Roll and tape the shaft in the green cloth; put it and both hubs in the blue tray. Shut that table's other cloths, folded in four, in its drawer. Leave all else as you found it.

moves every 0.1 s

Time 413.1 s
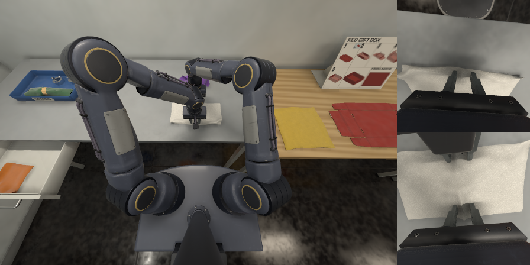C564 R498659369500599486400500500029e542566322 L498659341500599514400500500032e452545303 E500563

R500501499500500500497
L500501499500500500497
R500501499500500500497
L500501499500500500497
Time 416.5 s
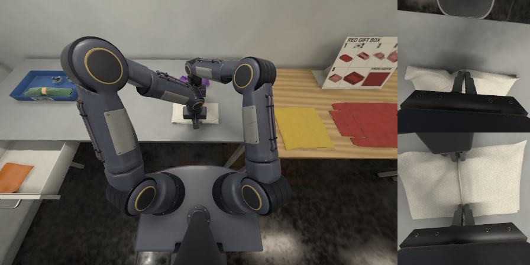C564 R498659369500599486400500501004e542566322 L499659341500599514400500500006e452545303 E500563

R500491498 L499491499
R500481498499501500500 L499481500501501500500
R500472498 L499472501502502500500e486491489
R500467498499503500500 L498466501502503500500
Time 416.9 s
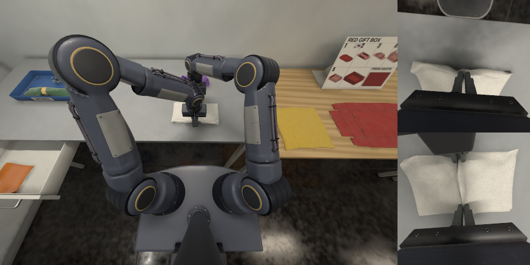C564 R498652369500599485400500502004e543563320 L498652342500599515400500502006e449542299 E500563

R500466499498504500500 L495466501501504500500
R499466500498505500500 L494466501501505500495
R498466500499506500500 L492467501501506500500
R497466500499509500500 L490467502501508500500
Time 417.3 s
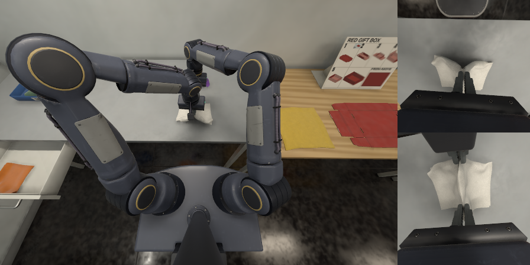C564 R498638369498599483400500509004e543560317 L496638342502599517400500509004e442538292 E500563

R496467501499511500500 L487468503501511500500
R494468502500514500500 L484471504500513500500
R492468502500516500500 L481472505500514500500
R491474501500517500500 L479476505500515500500
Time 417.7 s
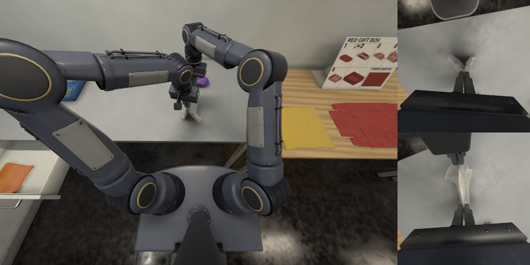C564 R496625370495599484404500527004e542557315 L489626344505598517403500526002e434536285 E500563

R490480501500518500500 L477480506500516500500
R489485501500518500500 L476485508500517500500
R488488501500518500500 L474487510500518500500
R489492500500518500500 L474489510500518500500
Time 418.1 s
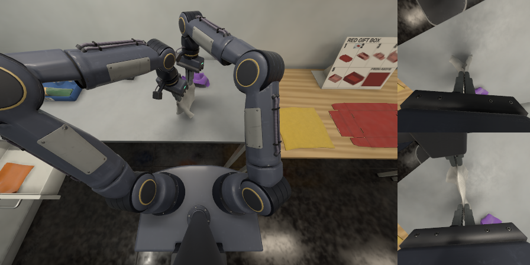C564 R491618371491599485414500551004e539556314 L479618348509598515413501549002e428536280 E500563

R489494499500519500500 L475492510500518501500
R491495499500518500500 L478494510501518501500
R492496498500518500500 L479496509500519500500
R491497497500518500500 L480497509500519500500
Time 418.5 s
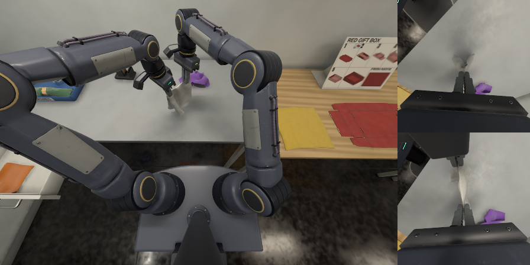C564 R487616371488598488431500572004e538555312 L469616352513598512429500570002e424537279 E500563

R491497497500518500500 L480497510500519500500
R491497497500518500500 L481498511501518500500
R491498496500518501500 L481499511501518501500
R491499496500518500500 L482499511500518501500
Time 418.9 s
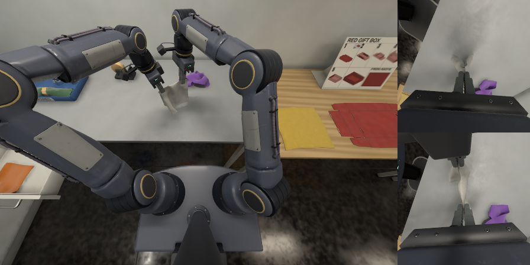C564 R482615370485598491452500588004e536553310 L460615357515598509450500587002e421540282 E500563

R491498496500518500500 L483498511500518500500
R489499495500518500500 L484499511500519500500
R489499495500518500500 L484499511500519500500
R489499495500518500500 L485499511500519500500
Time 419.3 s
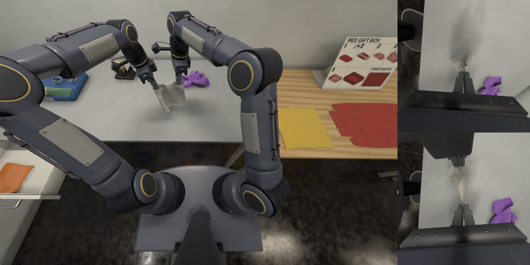C564 R478615369483599496476500597004e534552308 L453615362517598504475500597002e418543286 E500563

R489499495500518500500 L486499512501519500500
R489499495501518500500 L487500512501518501500
R488499495501519500500 L487500511500518501500e493515517
R488499495500518500500 L488499511500518500500
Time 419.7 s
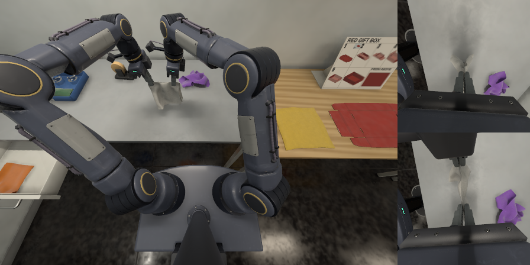C564 R473615367483599501503500600004e531550304 L447615367517599500501500600002e416548292 E500563

R487499494500518501500e487499492 L488499512500519500500
R487499495500518501500e486499491 L490499511500518500500
R488499494500518500500e487500493 L491499510500518500500
R489499495500515500500 L492499509501516500500
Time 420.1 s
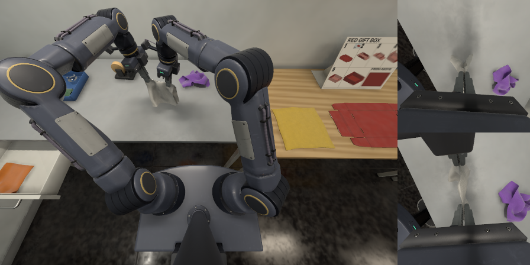C564 R467615365483599505529500596004e526549301 L442615372517598495528500596002e414554299 E500563

R491500496500512500500 L494500508501513501500
R495499497500509500500 L496499505500509501500
R497499498500506500500 L498499503500505500500
L500499500500502500500
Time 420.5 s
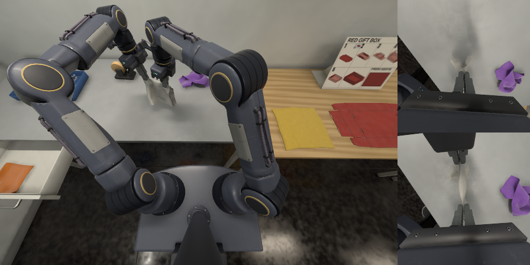C564 R464615364484599507541500591004e523549299 L440615375516598493541500591002e415557302 E500563

hold
L501499499
hold
hold
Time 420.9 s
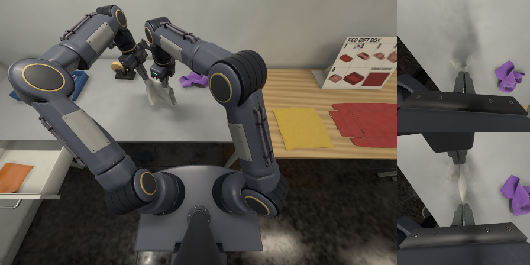C564 R464615364484599507542500591004e523549299 L440615375516598493541500591002e415557302 E500563

hold
hold
R502499498 L502499499
hold
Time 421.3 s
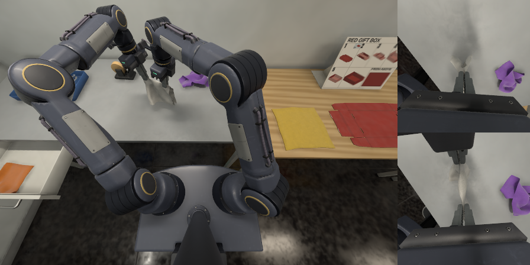C564 R464615364484599507542500591004e523549299 L440615375516598493541500591002e415557302 E500563

hold
hold
hold
hold
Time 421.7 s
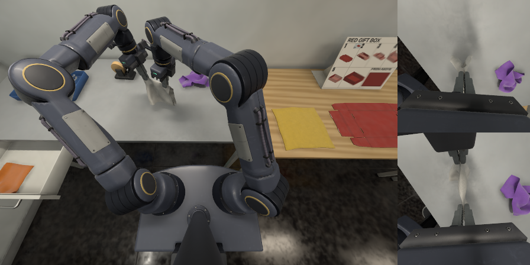C564 R464615364484599507542500591004e523549299 L440615375516598493541500591002e415557302 E500563

hold
hold
hold
hold
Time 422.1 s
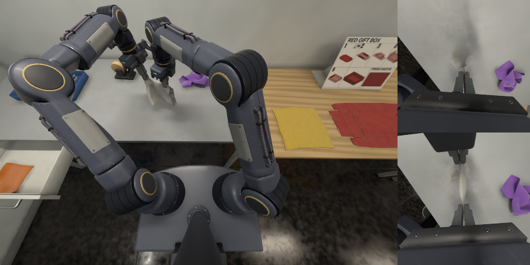C564 R464615364484599507542500591004e523549299 L440615375516598493541500591002e415557302 E500563

hold
hold
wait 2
B500502501
B498508505
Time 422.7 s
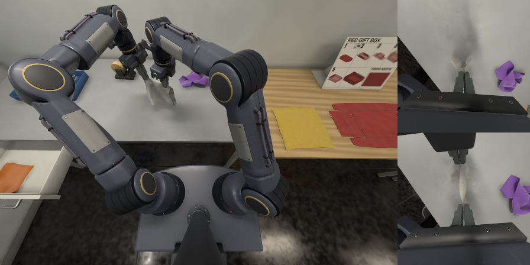C564 R464615364484599507542500591004e523549299 L440615375516598493541500591002e415557302 E500563

B496518511
B494528517
B492537522
B490544527
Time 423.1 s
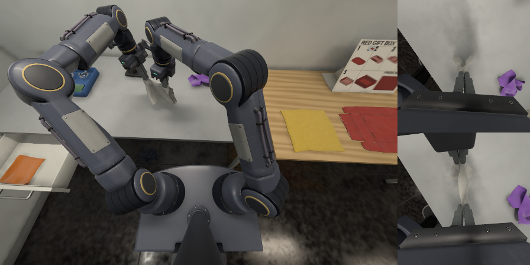C564 R464615364484599507542500591004e523549299 L440615375516599493541500591002e415557302 E500563

B488552532
L499499498 B486557535
B484564539
B483568541
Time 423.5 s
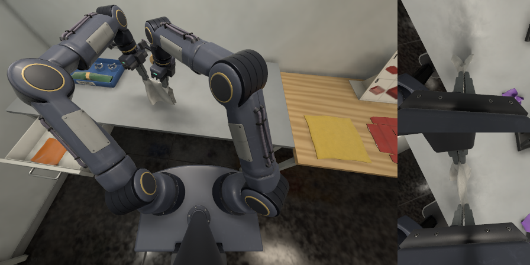C564 R464615364484599507542500591004e523549299 L440615375516598493541500591002e414557302 E500563

B483570543
B483569543
B484568542
B484567541
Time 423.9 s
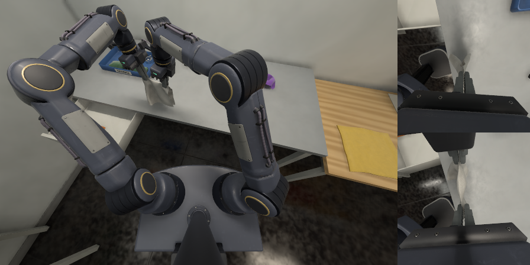C564 R464615364485599507542500591004e523549299 L440615375516598493542500591002e415557302 E500563

B484564539
B485560537
B488553532
B489547529
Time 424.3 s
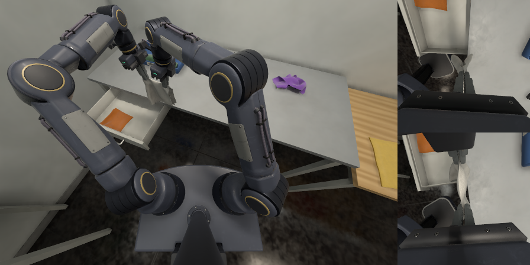C564 R465615364485599507542500591004e524549299 L440615375516598493542500591002e415557303 E500563

B491537523
B493530518
B496520512
B498511507
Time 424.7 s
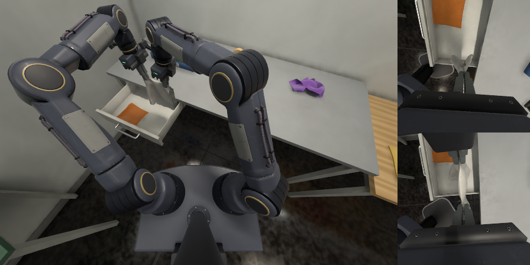C564 R465615364485599507542500591004e524549300 L441615375516598493542500591002e416557303 E500563

hold
hold
hold
R500499498
